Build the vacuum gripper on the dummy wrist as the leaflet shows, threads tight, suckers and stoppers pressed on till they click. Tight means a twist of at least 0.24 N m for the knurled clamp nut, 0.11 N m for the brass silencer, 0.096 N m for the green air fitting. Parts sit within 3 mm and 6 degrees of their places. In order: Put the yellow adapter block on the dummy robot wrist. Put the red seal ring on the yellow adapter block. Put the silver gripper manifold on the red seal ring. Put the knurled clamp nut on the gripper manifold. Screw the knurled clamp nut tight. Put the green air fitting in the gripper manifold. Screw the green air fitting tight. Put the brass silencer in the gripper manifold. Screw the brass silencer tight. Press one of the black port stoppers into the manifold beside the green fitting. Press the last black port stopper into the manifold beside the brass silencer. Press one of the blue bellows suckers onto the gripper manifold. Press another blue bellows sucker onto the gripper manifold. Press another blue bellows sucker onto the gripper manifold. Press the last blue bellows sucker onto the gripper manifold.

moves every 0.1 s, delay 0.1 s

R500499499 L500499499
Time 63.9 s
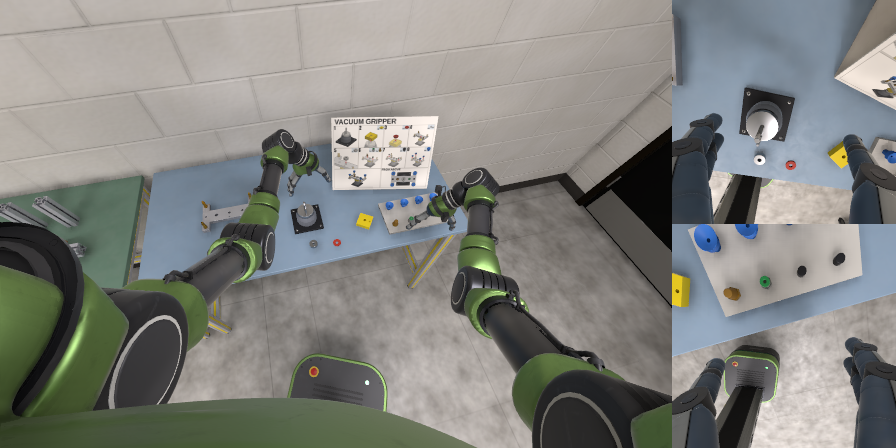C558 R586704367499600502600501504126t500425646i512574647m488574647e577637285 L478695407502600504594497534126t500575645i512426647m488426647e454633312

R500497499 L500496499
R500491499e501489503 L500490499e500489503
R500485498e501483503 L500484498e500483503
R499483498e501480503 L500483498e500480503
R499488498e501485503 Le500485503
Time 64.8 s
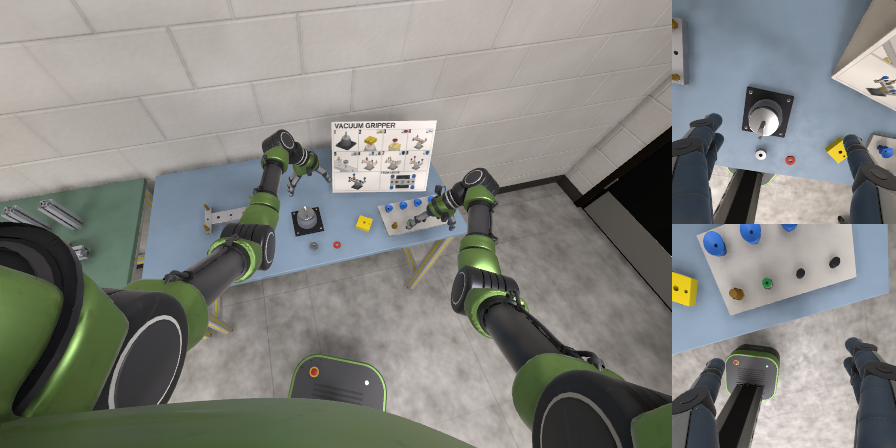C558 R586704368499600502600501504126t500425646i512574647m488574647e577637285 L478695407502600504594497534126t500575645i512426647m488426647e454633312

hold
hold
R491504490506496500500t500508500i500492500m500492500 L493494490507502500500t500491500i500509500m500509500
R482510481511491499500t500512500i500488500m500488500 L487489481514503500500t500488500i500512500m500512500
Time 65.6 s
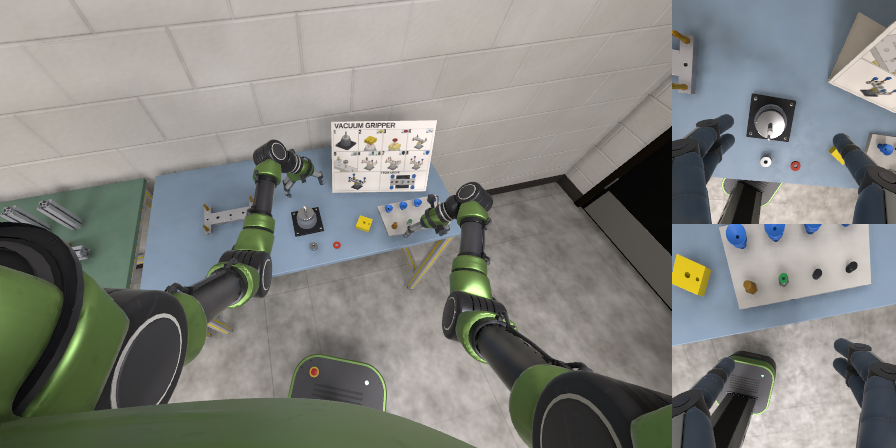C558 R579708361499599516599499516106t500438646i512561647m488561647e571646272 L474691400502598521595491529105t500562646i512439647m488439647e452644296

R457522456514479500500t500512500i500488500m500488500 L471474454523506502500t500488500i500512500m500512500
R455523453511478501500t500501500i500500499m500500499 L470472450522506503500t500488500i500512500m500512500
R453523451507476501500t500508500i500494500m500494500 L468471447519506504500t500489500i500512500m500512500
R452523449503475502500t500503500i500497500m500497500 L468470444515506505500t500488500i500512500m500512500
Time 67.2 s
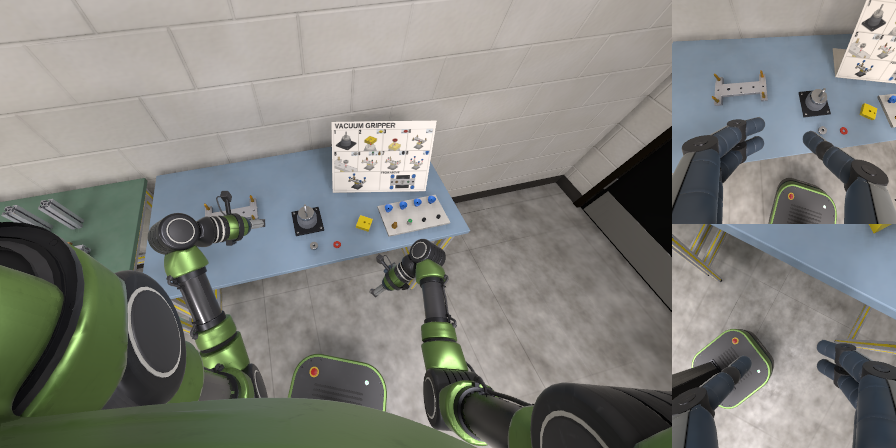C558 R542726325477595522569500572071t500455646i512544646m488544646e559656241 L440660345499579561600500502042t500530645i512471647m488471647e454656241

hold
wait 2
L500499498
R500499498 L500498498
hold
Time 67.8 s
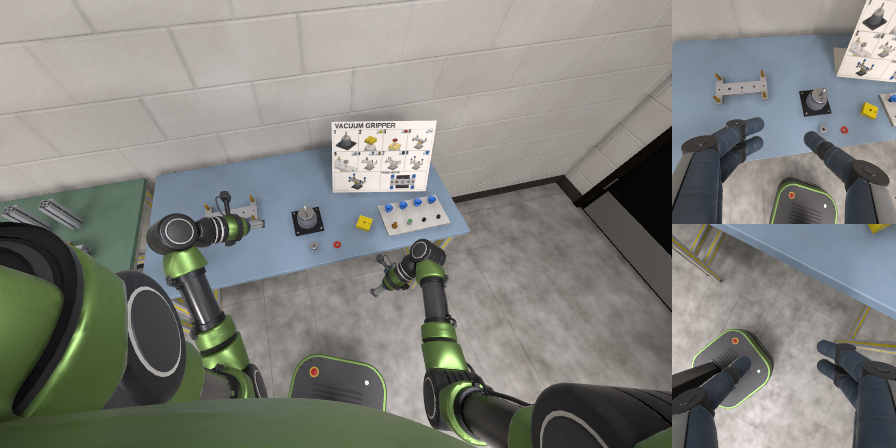C558 R542726325477595522569500572071t500455646i512544646m488544646e559656241 L439660345498579561600500502043t500530645i512470647m488470647e454656241

L500499498
L500499498
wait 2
B502498502
B509494509
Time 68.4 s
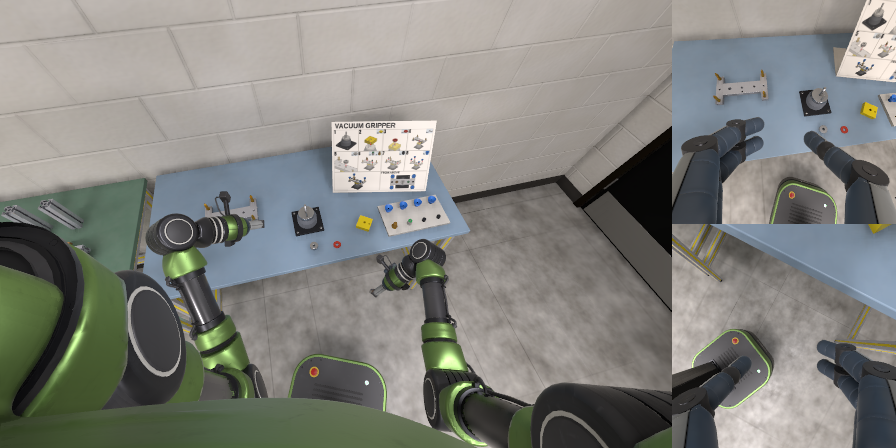C558 R542725324477595522569500572071t500455646i512544646m488544646e559656241 L439660345498579561600500502043t500530645i512470647m488470647e454656241

B520488519
B531482530
B540476538
B548471545
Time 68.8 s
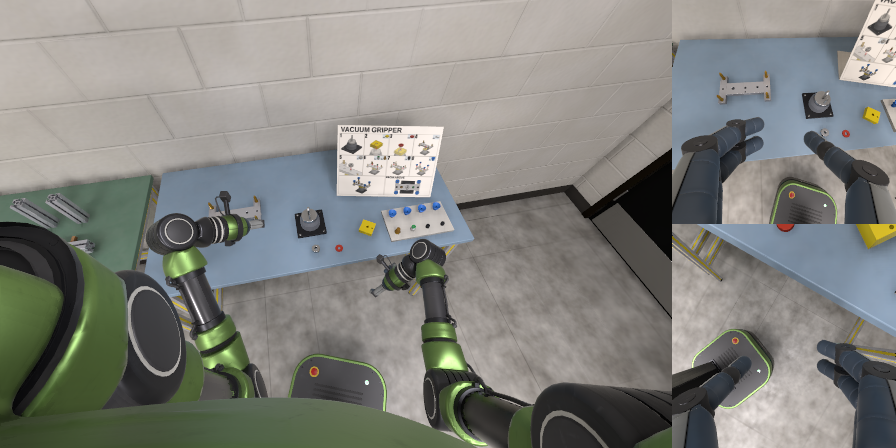C558 R543725326478595522569499572071t500455646i512544646m488544646e561656243 L440660346499579561600500502043t500530645i512470647m488470647e456656244

B554468550
B557467554
B558467555
B556468554
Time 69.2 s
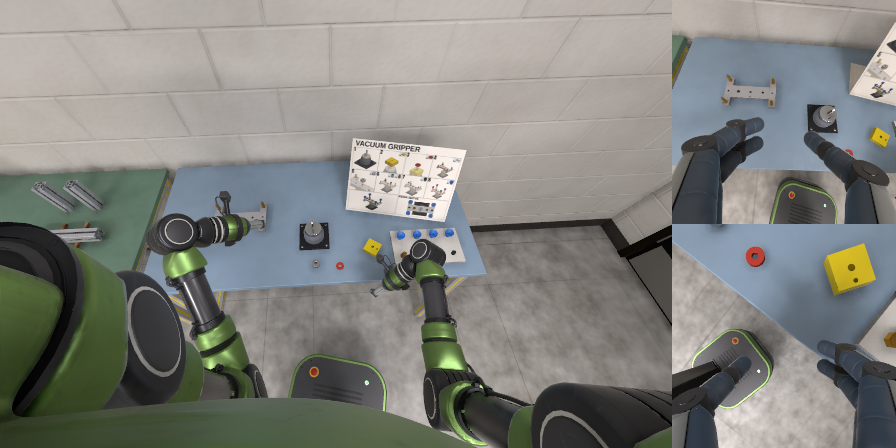C558 R541726325477595522569500572071t500455646i512544646m488544646e559656241 L439660345498579561600501502043t500530645i512470647m488470647e454656241

B553470551
B548472546
B541476539
B531481530
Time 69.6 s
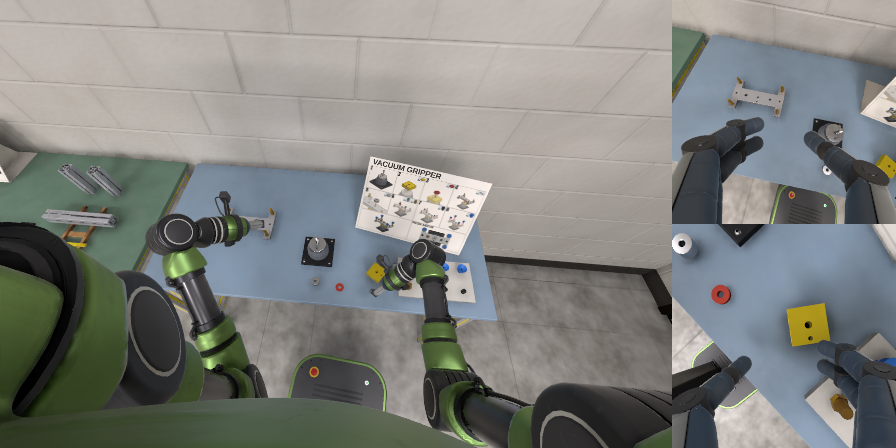C558 R541726324477595521569500572071t500455646i512544646m488544646e560656243 L439660344498579561600501502043t500530645i512470647m488470647e455656242

B521487521
B510493511
hold
hold
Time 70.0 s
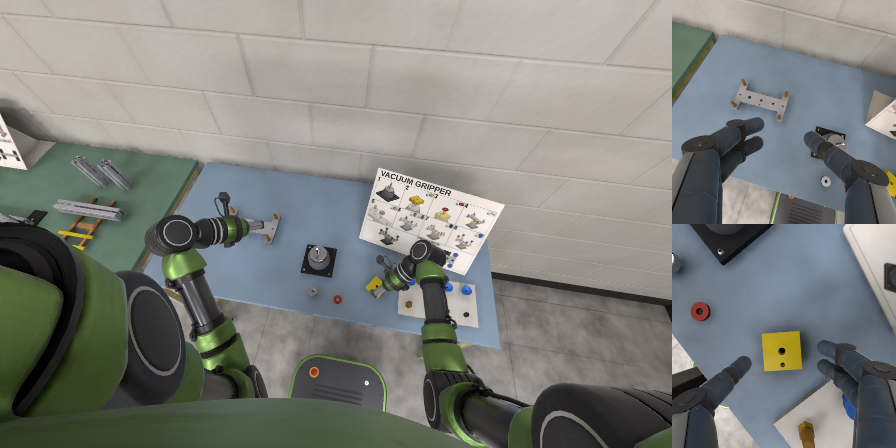C558 R541726323477595521569500572071t500455646i512544646m488544646e558656238 L439660343498579561600501502043t500530645i512470647m488470647e453656239

hold
hold
hold
hold
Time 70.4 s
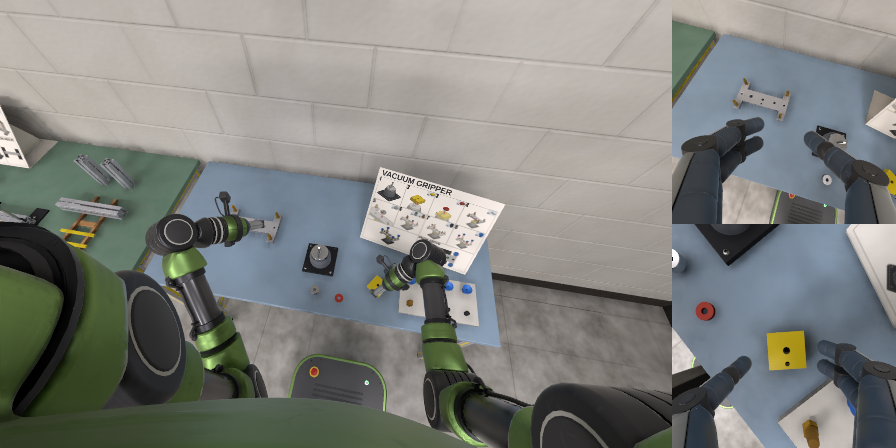C558 R542725325478595522569500572071t500455646i512544646m488544646e560656241 L440660345498579561600500502043t500530645i512470647m488470647e455656242

hold
hold
hold
hold
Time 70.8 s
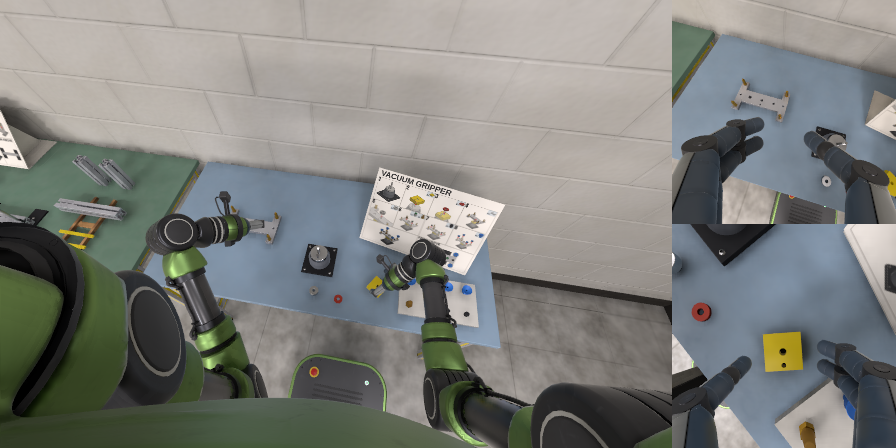C558 R541726324477595522569500572071t500455646i512544646m488544646e559656240 L439660344498579561600501502043t500530645i512470647m488470647e454656240

hold
hold
R499504502
R498507503
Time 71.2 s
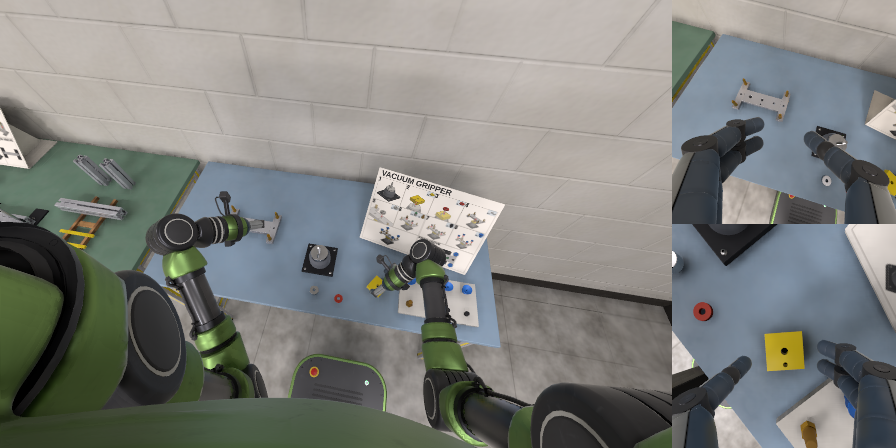C558 R542725325477595522569500572071t500455646i512544646m488544646e560656241 L439660345498579561600500502043t500530645i512470647m488470647e455656241

hold
hold
hold
hold
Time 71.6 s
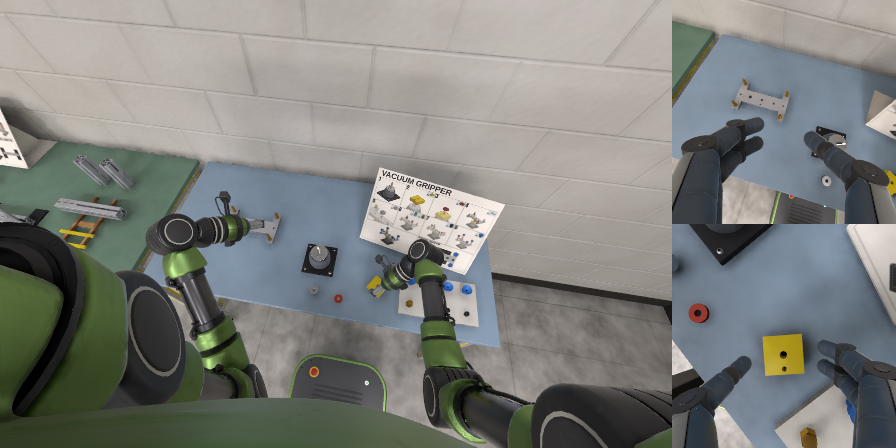C558 R541727325477595522569500572071t500455646i512544646m488544646e559656242 L439660344498579561600500502043t500530645i512470647m488470647e454656241

R499508499
R499516499500501500500
R499521499
R499522499
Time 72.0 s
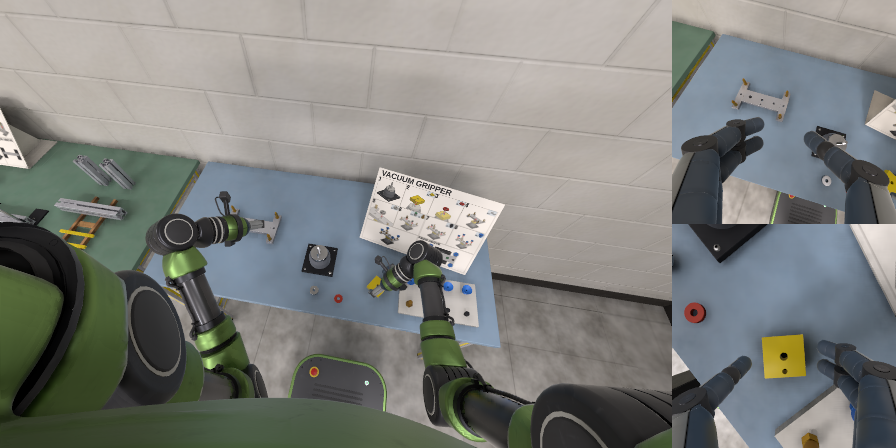C558 R541730325478595522569500572071t500455646i512544646m488544646e560656242 L439660345498579561600500502043t500530645i512470647m488470647e455656241

R499520499
R500518498
R500513498
hold
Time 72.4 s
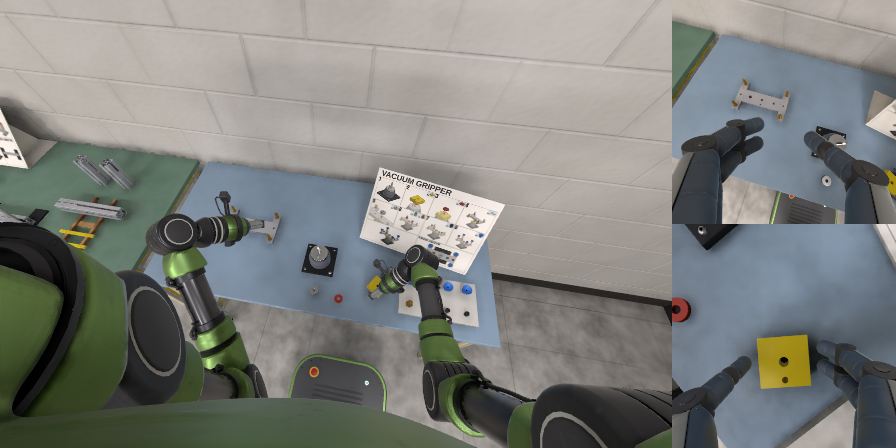C558 R541737325478595522570500572071t500455646i512544646m488544646e560656244 L439660344498579561600500502043t500530645i512470647m488470647e454656241

hold
R500501499t500504500i500496500m500496500
Rt500505500i500495500m500495500
Ri500495500
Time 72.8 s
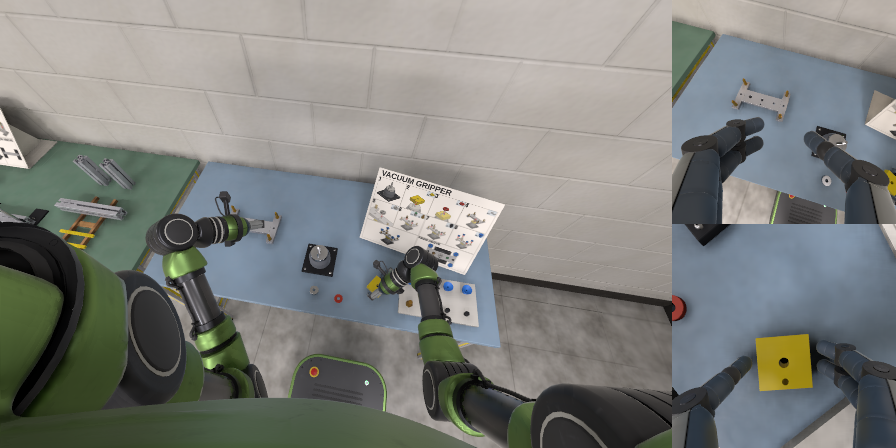C558 R541738325478595522570499572069t500457646i512542646m488543646e560656245 L439660345498579561600500502043t500530645i512470647m488470647e455656241

Rt500505500i500495500m500495501
Rt500505500i500495500m500494501
Rt500505500i500495500
Rt500505500i500495500m500499500
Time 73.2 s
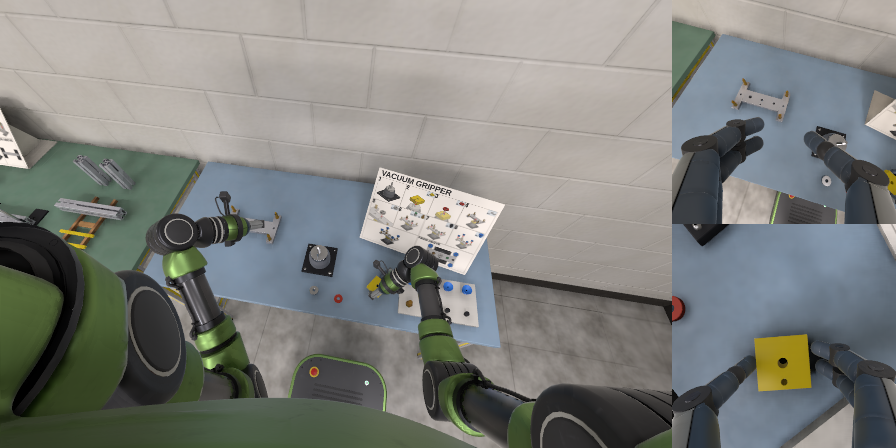C558 R541738325478595522570499572059t500463646i512537647m488541647e560656244 L439660345498579561600500502043t500530645i512470647m488470647e454656241

Rt500505500i500495500
Rt500505499m500495500
Rt500516496i500487498m500485499
Rt500527491i500478495m500476496
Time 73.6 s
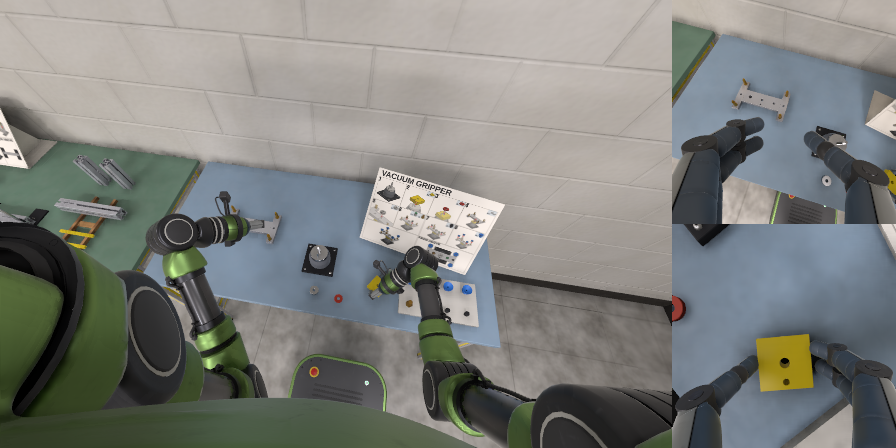C558 R541738325478595522570499572055t500466646i512535647m488541646e560656244 L439660345498579561600500502043t500530645i512470647m488470647e455656241

Rt500529489i500474493m500476495
Rt500529490i500471492m500478496
Ri500470492
hold
Rm500478495
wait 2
R500490499
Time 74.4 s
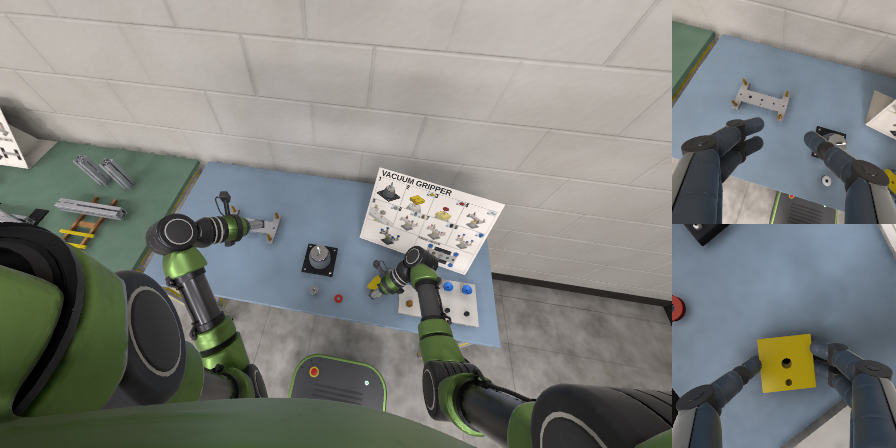C558 R541738325478595522570499572050t500469644i512535647m488536646e560656244 L439660345498579561600500502043t500530645i512470647m488470647e454656241

R499479499499501500500
R492469502500506500500
R483467504500511500500
R470468507500517500500
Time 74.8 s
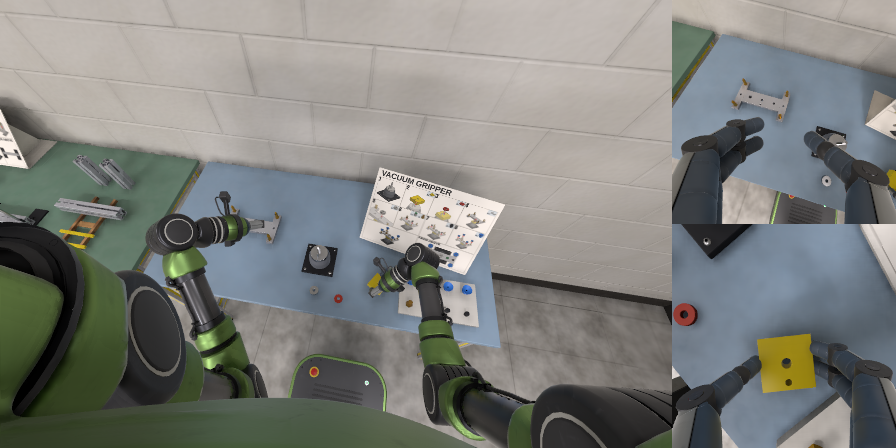C558 R540732326479595522572500570049t500469644i512535647m488536646e559656243 L439660344498579561600501502043t500530645i512470647m488470647e454656241

R461469510500521500500
R453470511500523500500
R449470512501524500500
R447470513501524501500
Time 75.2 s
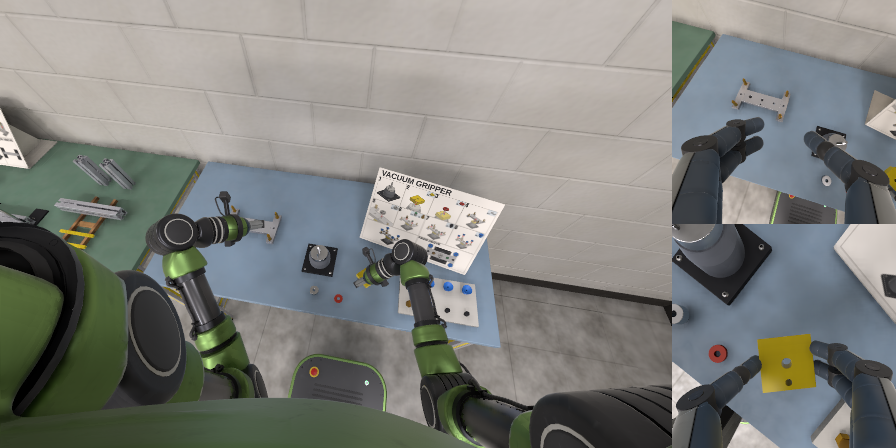C558 R528722329485595526585499552049t500469644i512535647m488536646e558656239 L439660345498579561600501502043t500530645i512470647m488470647e455656241

R446469513501524501500
R446469513501524501500
R446469513501524501500
R446470512501524501500
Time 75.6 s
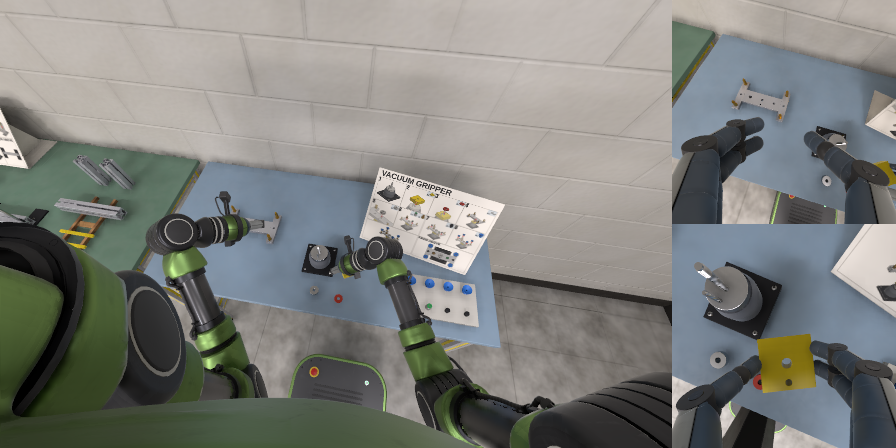C558 R511713334493595530596498527049t500469644i512535647m488536646e556656239 L439660345498579561600501502043t500530645i512470647m488470647e455656241

R447471512500524501500
R449470512501524501500
R453472511501524502500
R462479509501521501500
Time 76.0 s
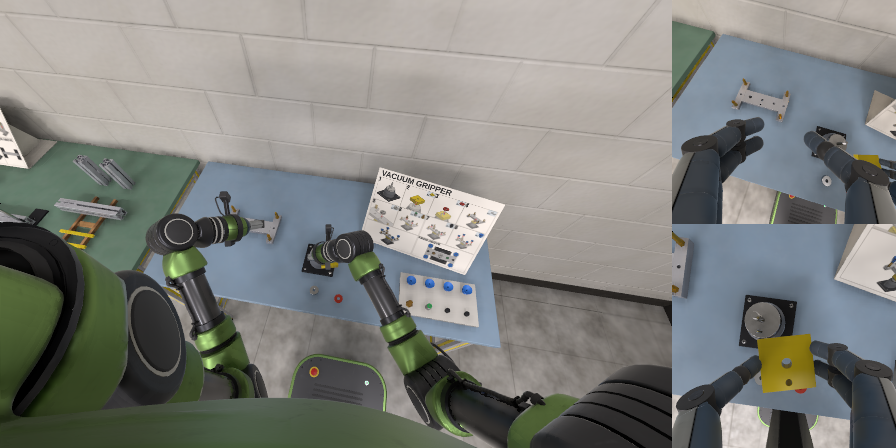C558 R495704339501595531600498501049t500469644i512535647m488536646e552656244 L439660345498579561600500502043t500530645i512470647m488470647e455656241

R472488506501517501500
R483500503500511501500
R492508501
R498509500
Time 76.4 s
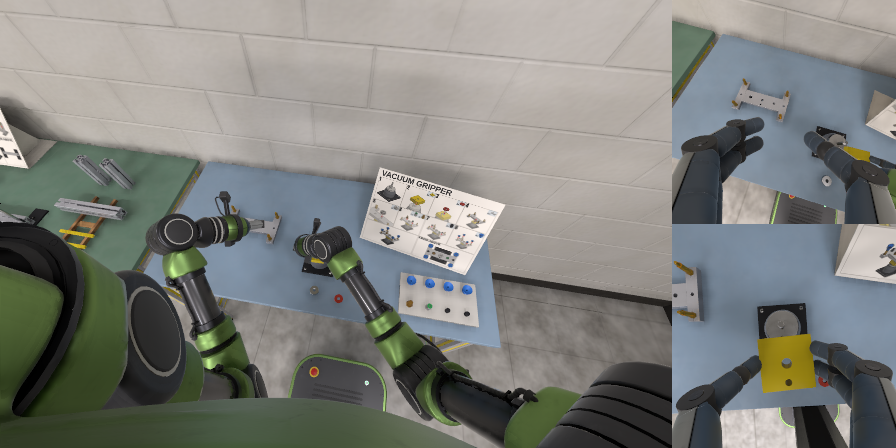C558 R486701341506595530599499483049t500469644i512535647m488536646e547654249 L440660344498579561600500502043t500530645i512470647m488470647e455656241

hold
hold
hold
hold
hold
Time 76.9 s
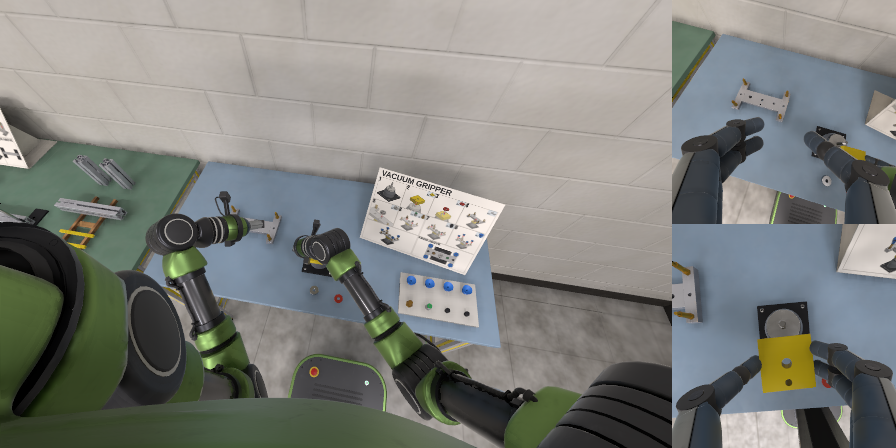C558 R485703341506595530598500482049t500469644i512535647m488536646e547654249 L440660344498579561600500502043t500530645i512470647m488470647e455656241

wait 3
R503502510500501499500
R504505522
R505508531501502499500
R504508532501502499500t500527491i500470490
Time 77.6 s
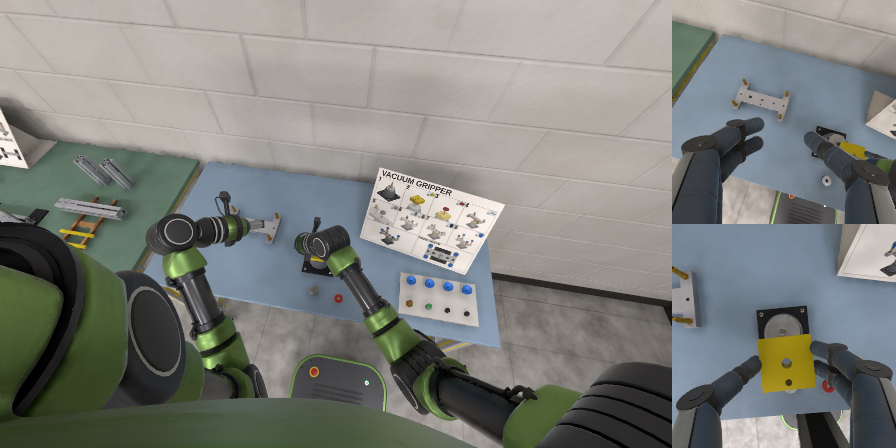C558 R486704345507595530598499481049t500469644i512535647m488536646e546654251 L439660345498579561600500502043t500530645i512470647m488470647e455656241

R503506523
R502502513500501499500
hold
hold
